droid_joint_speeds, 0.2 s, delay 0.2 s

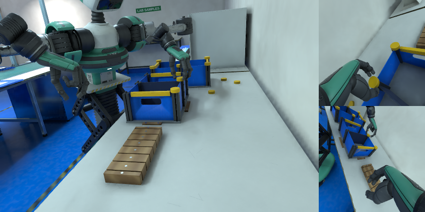R joints 109 87 -89 96 123 -81 -57, 446 -386 1008, -1 -1 -100, 38 92 -1, 21, tips 15 28 125, 24 64 126, 7 65 125, -10 40 66, -21 39 60. L joints 102 51 -92 128 55 -81 82, 470 97 947, 2 -3 -100, -100 -2 -2, 40, tips 15 -19 124, 24 -74 125, 6 -75 125, -9 -41 58, -22 -40 53. Torso joints 218. Base. Camera 1079 -660 1184, -66 66 -35, 73 68 -10

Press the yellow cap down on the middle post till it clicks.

[0.00, 0.00, 0.00, 0.00, 0.00, 0.00, 0.01, 0.77, 0.000, 0.000, 0.000, 0.000, 0.000, 0.000, 0.000, 0.000, 0.000, 0.000, 0.000, 0.000, 0.000, 0.000, 0.000, 0.12, -0.04, -0.09, -0.13, -0.14, 0.09, -0.05, 0.52, 0.000, 0.000, 0.000, 0.000, 0.000, 0.000, 0.000, 0.000, 0.000, 0.000, 0.001, 0.006, 0.000, -0.001, 0.007, -0.002, 0.000, 0.000, 0.00]
